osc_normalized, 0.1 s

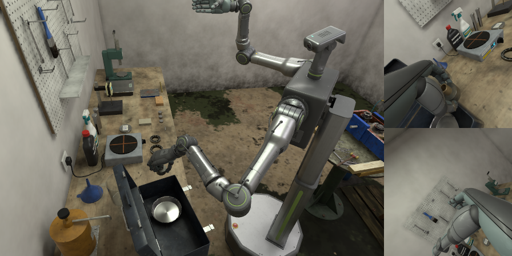R 705 -6 827, 20 98 -5, 98 -20 2, 114, tips 18 -13 147, 25 124 148, 5 125 149, -15 125 145, -33 123 122. L 530 598 181, 6 3 -100, -89 -45 -7, 44, tips 18 -23 148, 29 -86 149, 8 -85 149, -12 -51 67, -26 -50 60. Camera -31 1230 1125, 41 -66 -62, -83 -56 5

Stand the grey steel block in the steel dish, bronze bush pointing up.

[0.000, 0.000, 0.000, 0.000, 0.000, 0.000, -1.00, 0.000, 0.000, 0.000, 0.000, 0.000, 0.000, 0.000, 0.000, 0.000, 0.000, 0.000, 0.000, 0.000, 0.000, 0.000, -0.084, 0.080, -0.002, 0.000, -0.002, 0.004, 0.49, 0.000, 0.000, 0.000, 0.000, 0.000, 0.000, 0.000, 0.000, 0.000, 0.000, 0.000, 0.000, 0.000, 0.000, 0.000]
